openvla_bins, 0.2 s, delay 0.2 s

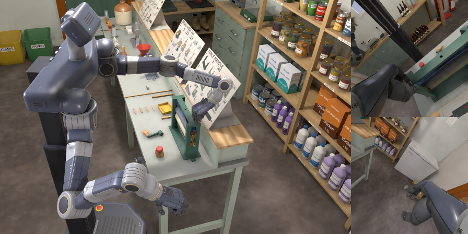R -16 319 1098, -2 79 61, 98 -11 17, 40, tips 15 20 124, 23 74 125, 6 75 125, -10 40 66, -21 39 59. L 115 20 1624, -3 80 60, 97 -11 19, 0, tips 28 -39 122, 16 -57 125, 7 -45 62, -10 -43 56, -22 -41 51. Base. Camera 1243, 2 -79 -61

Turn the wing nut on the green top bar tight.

128 128 128 128 128 128 106 128 128 128 128 128 128 128 128 128 128 128 128 128 128 128 127 128 127 129 120 124 0 128 128 128 128 128 128 128 128 128 128 128 128 128 128 128 128 128 128
